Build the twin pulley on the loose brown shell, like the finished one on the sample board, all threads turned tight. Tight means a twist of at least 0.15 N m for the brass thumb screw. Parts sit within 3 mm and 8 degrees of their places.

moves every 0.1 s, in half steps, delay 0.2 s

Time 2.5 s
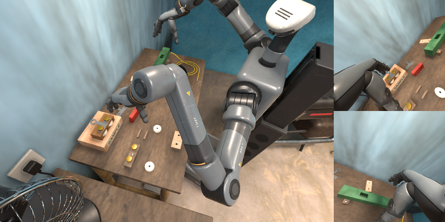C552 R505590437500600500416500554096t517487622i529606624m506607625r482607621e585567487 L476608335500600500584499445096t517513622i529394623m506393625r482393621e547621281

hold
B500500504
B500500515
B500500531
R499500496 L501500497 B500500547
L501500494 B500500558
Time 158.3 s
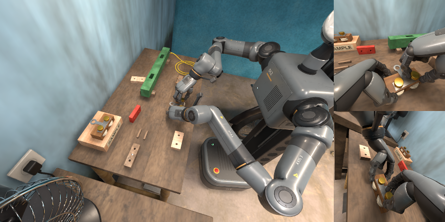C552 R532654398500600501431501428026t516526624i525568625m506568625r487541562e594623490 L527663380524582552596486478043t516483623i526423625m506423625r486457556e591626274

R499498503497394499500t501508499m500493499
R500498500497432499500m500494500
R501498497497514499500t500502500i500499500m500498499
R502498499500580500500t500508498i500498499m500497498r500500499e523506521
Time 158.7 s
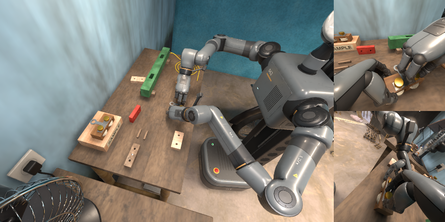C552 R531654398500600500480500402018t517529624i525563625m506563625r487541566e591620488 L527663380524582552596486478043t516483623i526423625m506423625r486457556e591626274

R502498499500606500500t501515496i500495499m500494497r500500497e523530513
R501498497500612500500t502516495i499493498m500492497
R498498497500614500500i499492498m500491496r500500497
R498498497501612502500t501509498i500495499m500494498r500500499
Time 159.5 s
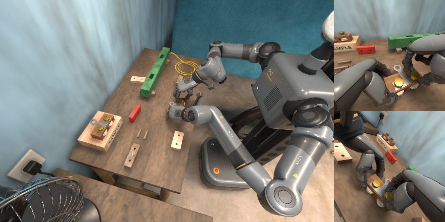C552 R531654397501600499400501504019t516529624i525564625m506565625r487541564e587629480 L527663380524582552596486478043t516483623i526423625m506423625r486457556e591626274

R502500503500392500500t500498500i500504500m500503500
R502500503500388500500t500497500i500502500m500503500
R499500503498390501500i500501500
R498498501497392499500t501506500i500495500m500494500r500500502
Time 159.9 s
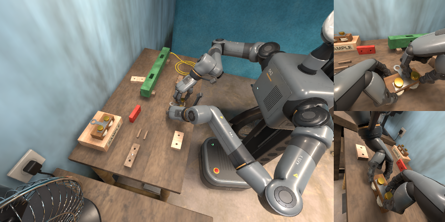C552 R532654398501600501427501432025t516527624i525567625m506568625r487541565e594625490 L527663380524582552596486478043t516483623i526423625m506423625r486457556e591626274

R498498501497392499500m500494500
R500498500497412499500i499494500m500494500
R499498498497490499500t500502499i500498499m500498499
R499500498500566500500t500508498i500496499m500496498r500500499
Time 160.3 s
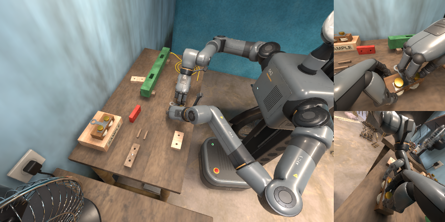C552 R531654398500600500482500402018t517530624i525564625m506564626r487541566e591622488 L527663380524582552596486478043t516483623i526424625m506423625r486457556e591626274

R502500499502600499500t501515495i500495498m500494497r500500497
R502498499500606500500t502518495i499493498m500492497
R499498498501608502500r500500497 Lt504474494
R498498497501610502500t502513496m500493497
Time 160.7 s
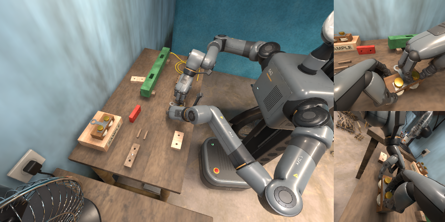C552 R532654398501600500422501437016t516532624i525563625m506564625r487541564e594622491 L527663380524582552596486478043t516483623i526423625m506423625r486457556e591626274

R498498497501612502500t501505499i500497499m500497499r500500501
R499498498501602502500t500499500i500501500m500501500
R499498498501530502500t500499500i500502500
R500498500500444500500t500498500i500502500m500502500e524482537
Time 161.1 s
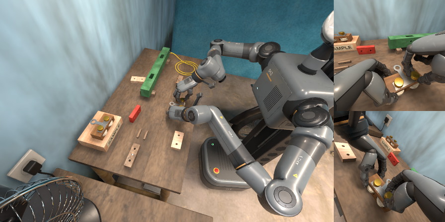C552 R531654397500600499400500502017t516530624i525564625m506564625r487541564e587627481 L527663380524582552596486478043t517483624i526423625m506423625r486457556e591626274

R502500503500398500500t500498500i500503500m500502500
R503500505500388500500t500497500i500503500m500504500
R501500502499390498500
R498500501499392498500t501503500i500498500m500497499r500500502
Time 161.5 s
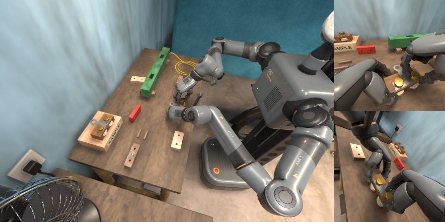C552 R532654398500600501416501446023t516528624i525567625m506567625r487541564e593623490 L527663380524582552596486478043t517483624i526423625m506423625r486457556e591626274

R498498501497392499500t501507500i500495500m500493499
R498498501497396499500
R499498498497456499500t501503500i499495500m500499500
R501498497499540498500t500505498i500498499m500498499
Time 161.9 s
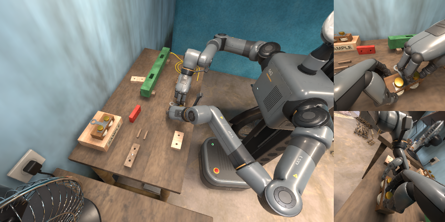C552 R531654398500600501479501402018t517530624i525564625m506564625r487541566e591620489 L527663380524582552596486478043t517483624i526424625m506423625r486457556e591626274

R503500498500592500500t501512496i500496498m500496498r500500498e529520522
R503500498501608502500t502517494i500495498m500493497r500500497
R501498497500612500500t503517495i499493498m500492497e499532488
R498498497501614502500t502515495r500500497
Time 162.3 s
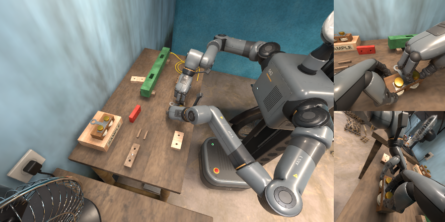C552 R532655398501600501434501425016t516532623i525564624m506564625r487541565e594622491 L527663380524582552596486478043t517483624i526423625m506423625r486457556e591626274

R498498497501614502500t501507498i500497499m500496499r500500499
R498496497501612502500t500499500i500501500m500501500r500500502
R497496499501554502500t500499500r500500502
R500498500501466502500t500498500i500502500m500502500
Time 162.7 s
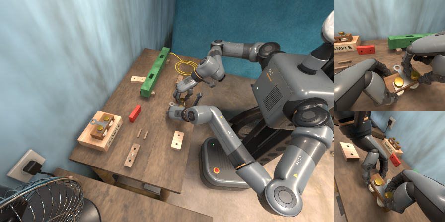C552 R531655397501600499400501499017t516531623i525564624m506565625r487541563e587629481 L527663380524582552596486478043t517483624i526423625m506423625r486457556e591626274

R502500503500408500500t500498500i500502500m500502500
R503500505500390500500t500497500i500503500m500503500e540468557
R501500502498388501500
R500500500497392499500t501497500i500501500m500501500r500500501
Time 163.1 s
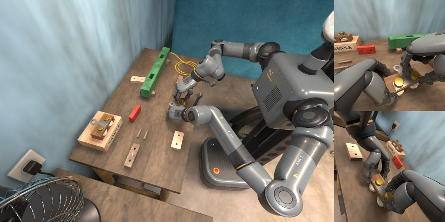C552 R532654398501600501412501452022t516528623i525566625m506568625r487541564e593625489 L527663380524582552596486478043t517483624i526423625m506423625r486457556e591626274

R498500501497394499500t501505500i500495500m500494500r500500502
R498498501497392499500i500495500
R500496500497432499500i500495500m500494499
R501498497500516500500t500499500i500495500m500499499
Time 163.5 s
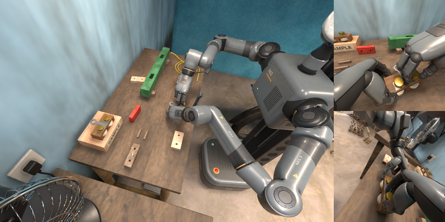C552 R532655398500600501474500404019t517530624i525564625m506565625r487541566e592621489 L527663380524582552596486478043t517483624i526423625m506423625r486457556e591626274

R502500499502580499500t500504499i500499500m500497499
R502498499500602500500t501510497i500498499m500495498r500500499
R499498498500606500500t502516496i500496498m500491497r500500497
R499500498501610502500t502516495i500494498m500489496
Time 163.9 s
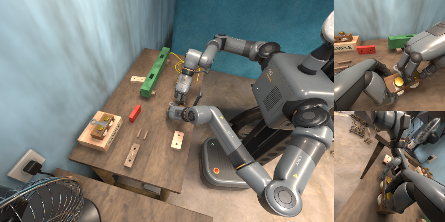C552 R532654398501600501439501421017t517530624i525562625m506565625r487541566e594620491 L527663380524582552596486478043t518483624i526423625m506424625r486457556e591626274

R499500498501612502500t501509498i500496499m500493498r500500499
R497498499501612502500t500501500i500499500m500498500r500500502
R498498501501586502500t499498500i500501500m500501500
R500498500501504502500t499497500i500502500m500501500
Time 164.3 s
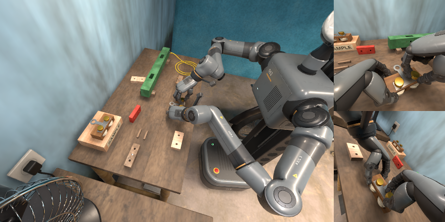C552 R531654397500600500400500499017t517531624i525562625m506566626r487541565e588625484 L527663380524582552596486477043t518483624i526423625m506424625r486457556e591626274

R501500502500428500500t499497500i500502500m500502499
R503500505499396498500t500497500i500503500m500503500
R502500503499390498500t500497500i500503500 Lt501474494i500513497
R500500500497390499500
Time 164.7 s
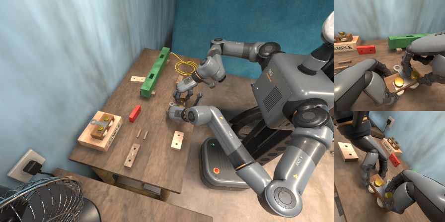C552 R532654398501600501408501461022t517528624i525565625m506568625r487541566e592624488 L527663380524582552596486478043t517483624i526423625m506424625r486457556e591626274

R500500500497390499500t500505500i500499500m500494499r500499501
R498498501497390499500i500500501m500493499
R500496500496404501500i500500501m500493499
R502496499496444501500t500499500i500500499m500493499
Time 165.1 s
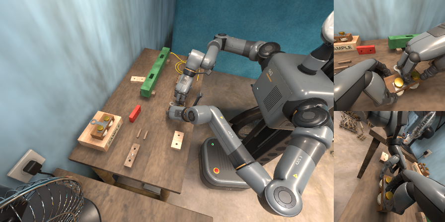C552 R532655398500600502464502407021t517530624i525567625m506566625r487540567e592619490 L527663380524582552596486478043t515483623i526424624m506423625r486457556e591626274

Rt500502499i500496499m500499499 Lt504473494i500512498m499514496
Rt501509497i499494498m500497498r500501498
R502498499t501514496i499493498m500495497r500500497
R502498499500512500500t501512497i500494499m500495498
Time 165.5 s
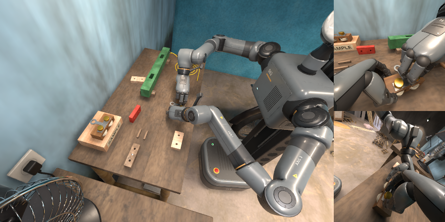C552 R532654398500600500488500401017t517531623i525564624m506563625r487540566e590620488 L527663380524582552596486477043t515483623i526424624m506423625r486457556e591626274

R501498497500552500500r500500497
R501500497500586500500r500500497
R502498499500600500500t502512497m500495498r500500497
R501498497500604500500t502514496i500494498m500494498r500500497
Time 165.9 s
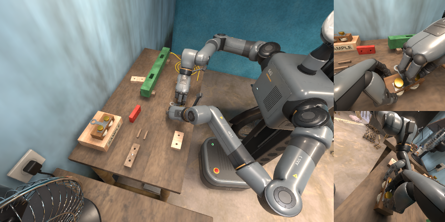C552 R532654398500600500456500410016t516531623i525564625m506563624r487540562e593619491 L527663380524582552596486477043t516483623i526424624m506423625r486457556e591626274

R499498496501606502500t503515495i499493497m500493497r500500497
R499498496501608502500t502511497i500494498m500494498r500500498 Lt505473494m499514496
R498498497501608502500t501504499i500498500m500498499r500500501
R499498498501594502500t500499500i500501501m500501500r500500502
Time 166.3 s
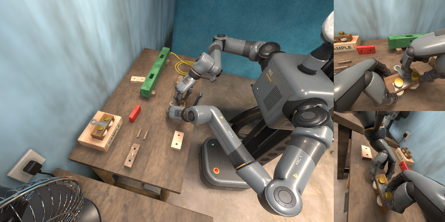C552 R532655397501600500405501468016t516532623i525564624m506563625r487540559e591622488 L527663380524582552596486478043t516483623i526424624m506423625r486457556e591626274

R499498498501518502500t500499500i500502500m500502500
R500500500501436502500t500498500i500502500m500502500
R502500503500398500500t500498500i500503500m500502500
R503500505499390498500t500497500i500503500m500503500e539470548
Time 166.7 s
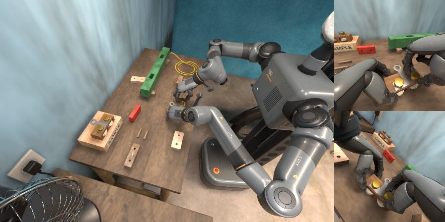C552 R531654397500600500402501482020t516530623i525565625m506566625r487540561e589624485 L527663379524582552596486477043t517483624i526424624m506424625r486457556e591626274

R501500502497390499500
R500500500497392499500t501502500i500497500m500499500r500500506
R498498501497394499500t501505500i500495500m500499500
R498498501497398499500i499495500
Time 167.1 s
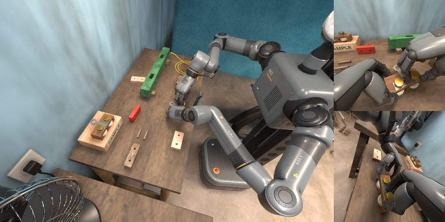C552 R532655398500600501453501412023t516528623i525567625m506568625r487540564e594618492 L527663380524582552596486478043t517483624i526424625m506424625r486457556e591626274

R500498500497462499500t501502500i499494500
R501498497500544500500i500499500m500498500
R502500499502590499500t500507498i500498499m500496499r500500499e526518521
R502498499500604500500t501512497i500496498m500494498r500500497
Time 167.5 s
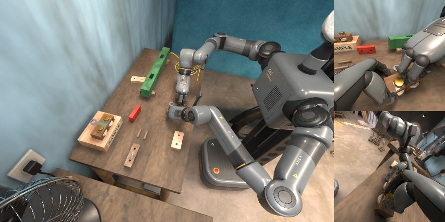C552 R532654398500600501467501405018t517530624i525561625m506567625r487540567e592617490 L527663380524582552596486478043t518483624i526424625m506424625r486457556e591626274

R499500498500608500500t501515495i499493497m500492496
R498500497501610502500t501512496m500491496r500500497
R498498497501612502500t501505498i500498499m500495498r500500499
R497498499501612502500t500498501i500501501m500500501r500500502 Lt501473494i500513498m499513496
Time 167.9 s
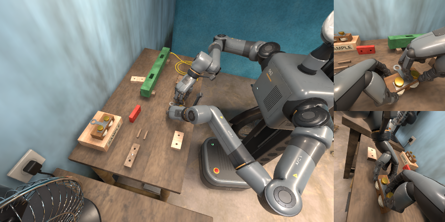C552 R532655397501600500406501466013t517534622i525560624m506567624r487540563e592623489 L527663380524582552596486478043t518483624i526423625m506424625r486457556e591626274

Rt500498501i500502501m500501501
R501498502501474502500t500497500i500502500m500502500
R502500503500410500500t500497500i500502500m500502500
R503500505499390498500i500502500m500503500
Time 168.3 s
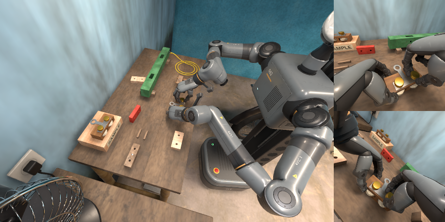C552 R532654397500600501401500483019t517531623i525564625m506569625r487540566e588625483 L527663380524582552596486478043t517483624i526424625m506424625r486457556e591626274

R502500503497388499500t500498500m500501500
R500500500497390499500m500499500
R498498501497392499500t500504500i500495500m500493499r500500501
R498496501496392501500t500503500m500488499
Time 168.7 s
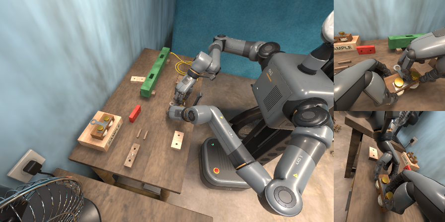C552 R532655398501600502444502417022t517529623i525565625m506570625r487540566e594621491 L527663380524582552596486478043t516483624i526424625m506423625r486457556e591626274

R499496498496424501500i499494500m500494500
R499496498497506499500i500498499m500500499
R500498500500576500500t500509497i500497498m500499498r500500498e524504522
R502498499500602500500t501515496i500495498m500496497r500500497e524528515
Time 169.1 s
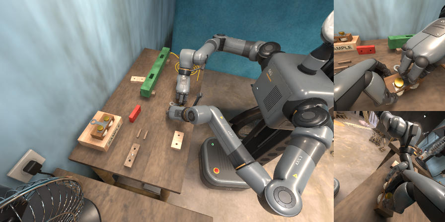C552 R532655397501600501474501403018t517529624i525561625m506565625r487540567e591619489 L527663380524582552596486478043t517483624i526424625m506424625r486457556e591626274

R501498497498606501500t502515496i499493498m500492497
R498498497499610503500r500500497
R496498498501612502500t501508498i500495499m500493498
R497496499501612502500t500502499i500499499m500498499r500500501
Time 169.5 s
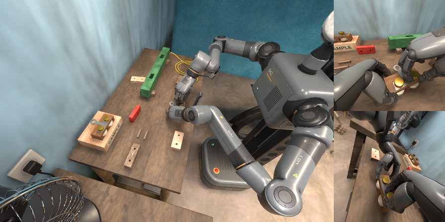C552 R532655397501600500414501449014t517533623i525561624m506566625r487540563e593625489 L527663380524582552596485478043t517483624i526424625m506424625r486457556e591626274

R497496499501590502500t500499500i500501500m500501500
R498498501501510502500t500498500i500501500m500501500
R501498502500432500500t500498500i500502500m500502500
R503500505499394498500t500497500i500502500m500503500
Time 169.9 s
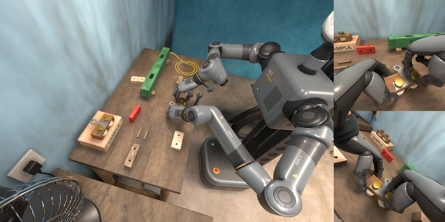C552 R531655397500600500400500498017t517531623i525562625m506568625r487540564e587628481 L527663380524582552596486478043t517483624i526424625m506424625r486457556e591626274

R503500505499388498500t499498500i500502500
R501500502498388501500m500500499
R500498500496390501500t500501501i500499500m500496500r500500502
R498496501497392499500t500503501m500490500
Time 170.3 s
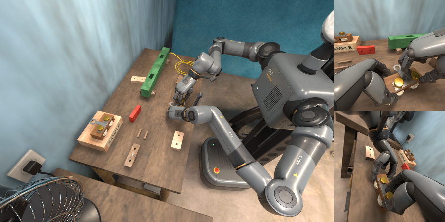C552 R532655397501600502431502428022t517529623i525565625m506570625r487540564e594623490 L527663380524582552596486478043t517483624i526424625m506423625r486457556e591626274

R500496500496402501500t500504500m500489500r500500502
R499498498496472501500t500501500i500499500m500499500
R499498498498554501500t500507498i500496499m500499498
R503498501500596500500t501515496i500494498m500498497r500500497
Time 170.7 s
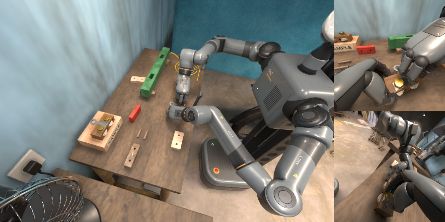C552 R532655397500600500480500402019t517529624i525564625m506563626r487540566e591621488 L527663380524582552596486478043t516483624i526424625m506423625r486457556e591626274

R503498498500606500500t502518495i499492498m500494497
R499498496500608500500t502515495m500492497
R498498497499610503500t502513496r500500498
R498498497499612503500t501506499i500497499m500496499r500500499
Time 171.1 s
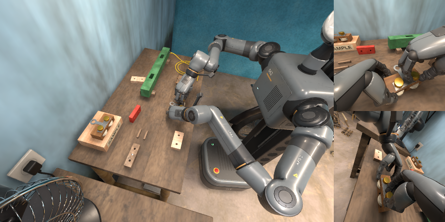C552 R532655398501600501418501442015t516533623i525562625m506566625r487540564e594622490 L527663380524582552596486478043t516483624i526424625m506423625r486457556e591626274

R497498499501610502500t500499500i500500499m500501500r500500501
R500498500501546502500t500499500i500501500
R500498500500456500500t500498500i500502500m500502500e520484530
R502500503501404497500t500498500i500503500m500502500
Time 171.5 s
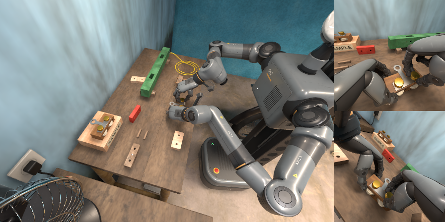C552 R532655397500600500400500497019t516531624i525564625m506567625r487540564e586627481 L527663380524582552596486478043t517483624i526424625m506423625r486457556e591626274

R503500505500390500500t500497500i500503500m500503500
R501500502498388501500i500502500m500501500
R500500500497390499500t501500500i500499500m500498500r500500502
R500498500497392499500t500505500i500495500m500492500
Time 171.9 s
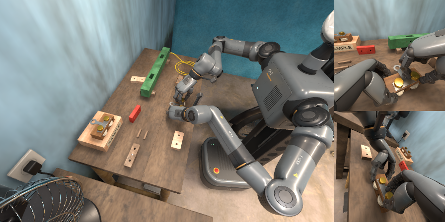C552 R532655398500600501432501427024t516528624i525567625m506570625r487540564e594622491 L527663380524582552596486478043t516483624i526424625m506423625r486457556e591626274

R498496501497392499500m500494500r500500502
R499496498497440499500t500505500i500495500m500494500
R501498497497524499500t500502500i500499500m500498499
R502498499500584500500t501509497i500498499m500496498r500500499e526512521
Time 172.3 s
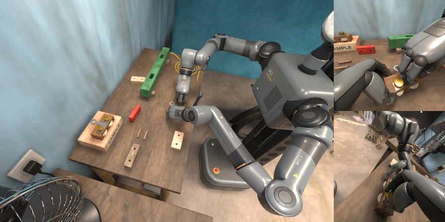C552 R532655398500600501479501402018t517529624i525562625m506564626r487540567e591619489 L527663380524582552596486478043t516483624i526424625m506423625r486457556e591626274

R502498499500604500500t502515495i500495498m500494497r500500497e519528511
R501498497500608500500t502517494i499493497m500491496
R498498497501610502500r500500497
R498498497499612503500t501509498i500495499m500494498r500500499
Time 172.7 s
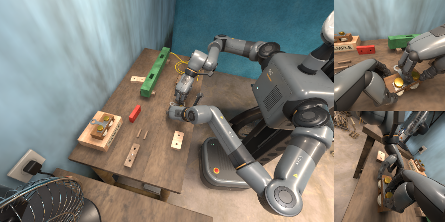C552 R532655398501600501417501444015t517532623i525563624m506565625r487540564e594623491 L527663380524582552596486478043t516483624i526424625m506423625r486457556e591626274

R499496498499612503500t500501500i500499500m500499500r500500501
R499496498501578502500t500499500i500501500m500501500r500500502
R500498500503496501500t500498500i500502500m500501500
R501498502500424500500t500498500i500502500m500502500
